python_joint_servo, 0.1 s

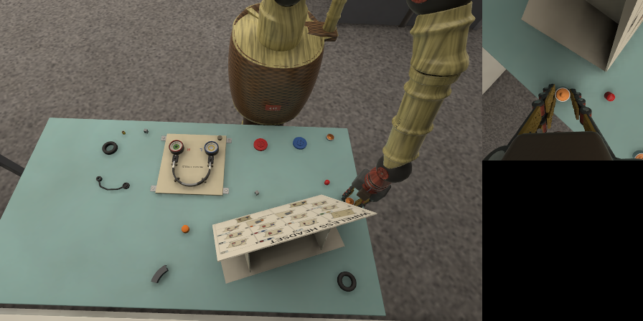R joints -29 57 7 97 0 20 69, 547 290 21, 0 0 -100, -64 -77 0, 32. Torso joints 357. Base. Camera 851 -122 887, -47 1 -88, -3 100 2
arm.servo_j([-0.509, 0.987, 0.114, 1.689, 0.004, 0.345, 1.205])
arm.gripper.move(0.032)
torso.move(0.357)
base.move(0.000, 0.000, 0.000)

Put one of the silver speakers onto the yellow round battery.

arm.servo_j([-0.509, 0.976, 0.114, 1.698, 0.001, 0.349, 1.207])
arm.gripper.move(0.022)
